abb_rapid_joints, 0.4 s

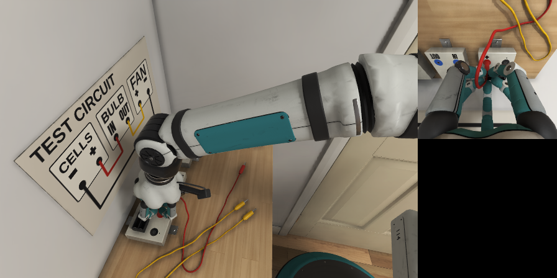R joints -14 34 83 0 51 -39, 702 157 945, 20 5 -98, 60 78 17, 15, tips 0 -17 143, 15 -5 142, 9 12 142, -8 11 141, -15 -4 142. Torso joints 602. Camera 464 326 1452, 33 -61 -72, -88 -47 -1
MoveAbsJ [-13.5,33.6,83.3,0.5,50.9,-38.9], vmax, fine, tool0;
g_MoveTo 14.8;
Set_thumb [0.0,-16.8,142.9];
Set_index [15.2,-4.7,142.4];
Set_middle [9.1,12.3,142.0];
Set_ring [-8.3,11.3,141.1];
Set_little [-14.5,-4.3,141.8];
Set_torso [601.7];

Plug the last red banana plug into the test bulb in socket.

MoveAbsJ [-11.3,26.0,88.5,1.4,50.3,-36.7], vmax, fine, tool0;
g_MoveTo 31.5;
Set_thumb [0.0,-23.5,146.0];
Set_index [23.1,-7.8,146.4];
Set_middle [14.3,19.8,146.3];
Set_ring [-14.1,19.5,145.9];
Set_little [-23.2,-7.6,146.2];
